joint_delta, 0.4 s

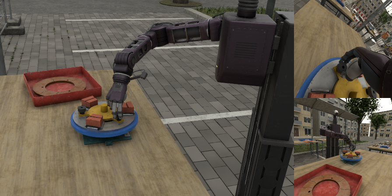R joints 78 16 -96 90 86 -45 -14, 454 121 107, 0 0 -100, 8 100 0, 19, tips 0 24 102, 20 54 104, 5 57 105, -9 35 47, -18 35 43. Torso joints 738. Base. Camera 200 1108 651, 14 -90 -42, -98 -17 4

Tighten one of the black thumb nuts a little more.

R507507479581262487887481t523533484i497486495m500483493r500500500l500500500 B500500500
